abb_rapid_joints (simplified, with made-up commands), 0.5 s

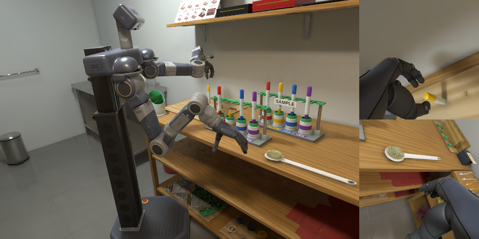R joints 12 25 14 109 10 -100 -22, 481 -320 131, 0 0 -100, 100 0 0, 96, tips 15 -12 123, 21 106 124, 4 106 125, -13 107 122, -28 104 102. L joints 21 85 72 66 -58 -73 -32, 454 674 235, 0 0 -100, -60 -80 0, 36, tips 15 -21 124, 23 -72 125, 6 -72 125, -10 -41 66, -22 -39 59. Torso joints 578. Base. Camera 383 -1173 602, -10 93 -36, 99 7 -9
T_ROB_R: MoveAbsJ [11.9,25.4,14.4,108.7,9.9,-99.7,-22.2], v10, fine, tool0;
T_ROB_R: g_MoveTo 96.0;
T_ROB_R: Set_thumb [14.9,-12.0,123.1];
T_ROB_R: Set_index [21.1,105.6,124.2];
T_ROB_R: Set_middle [3.9,106.3,125.3];
T_ROB_R: Set_ring [-12.5,106.7,121.6];
T_ROB_R: Set_little [-28.2,104.4,102.2];
T_ROB_L: MoveAbsJ [21.4,84.8,71.7,65.7,-58.2,-72.8,-31.9], v10, fine, tool0;
T_ROB_L: g_MoveTo 35.7;
T_ROB_L: Set_thumb [14.8,-21.4,124.5];
T_ROB_L: Set_index [23.3,-72.2,125.3];
T_ROB_L: Set_middle [5.8,-71.9,125.2];
T_ROB_L: Set_ring [-9.6,-40.6,65.5];
T_ROB_L: Set_little [-21.7,-39.5,59.5];
Set_torso [578.2];
Set_base [0.0,0.0,0.0];

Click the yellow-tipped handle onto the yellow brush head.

T_ROB_L: MoveAbsJ [27.1,81.1,73.0,59.6,-54.8,-67.4,-31.6], v150, fine, tool0;
T_ROB_L: g_MoveTo 35.5;
T_ROB_L: Set_thumb [14.9,-21.2,124.4];
T_ROB_L: Set_index [23.3,-72.3,125.3];
T_ROB_L: Set_middle [5.8,-72.0,125.1];
T_ROB_L: Set_ring [-9.6,-40.4,65.2];
T_ROB_L: Set_little [-21.3,-39.5,58.8];
Set_base [-0.1,0.2,0.0];
